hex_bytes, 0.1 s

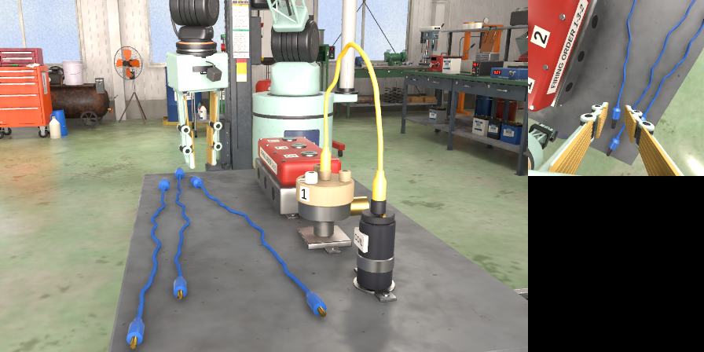R -152 244 1147, -1 99 10, -88 4 -48, 41. Camera 331, 0 25 97, 100 1 0

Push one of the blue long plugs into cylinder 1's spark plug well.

7D580081A7D67D180AC47
